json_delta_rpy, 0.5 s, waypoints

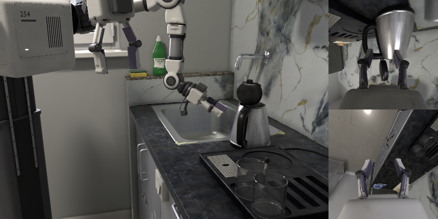R 669 -257 389, 11 0 -99, 33 94 3, 61. L 641 367 140, 87 14 -48, -13 99 5, 54. Camera 1056 -725 470, -50 82 -27, 85 52 -1

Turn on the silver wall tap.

{"right": {"position": {"x": 0.4, "y": 1.2, "z": 0.0}}, "left": {"position": {"x": -37.9, "y": 165.5, "z": 53.7}, "rotation": {"roll": 2.9, "pitch": -5.6, "yaw": 21.3}, "grip": 0.62}}
